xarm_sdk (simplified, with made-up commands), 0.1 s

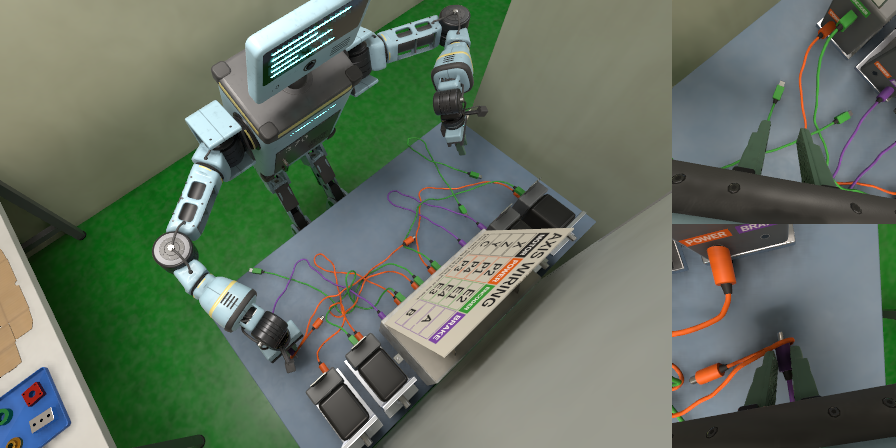R 567 -459 61, 14 -1 -99, 3 -100 2, 16. L 449 379 172, 34 24 -91, 58 -82 0, 31. Base. Camera 808 -385 1198, -37 23 -90, 64 77 -7
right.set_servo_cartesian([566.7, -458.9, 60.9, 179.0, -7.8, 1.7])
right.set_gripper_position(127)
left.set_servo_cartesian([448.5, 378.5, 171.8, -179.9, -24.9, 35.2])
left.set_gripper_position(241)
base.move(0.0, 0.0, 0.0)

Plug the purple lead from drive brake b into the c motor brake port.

right.set_servo_cartesian([576.9, -459.3, 65.5, 178.8, -16.7, 1.7])
right.set_gripper_position(67)
left.set_servo_cartesian([448.3, 378.5, 171.7, -179.9, -24.9, 35.2])
base.move(-0.1, 0.2, 0.0)
